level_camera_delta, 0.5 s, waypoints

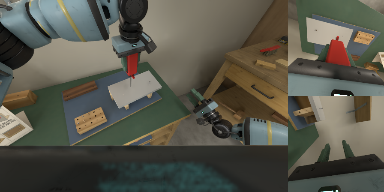R 249 426 375, -51 -20 84, 9 -98 -17, 40. L -55 257 377, -11 98 16, -85 -1 -53, 42. Base. Head 0 50. Camera 583, 0 77 64, 100 0 0

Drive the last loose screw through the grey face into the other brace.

R500503501499500500500 L596502559508425488490 B500500500
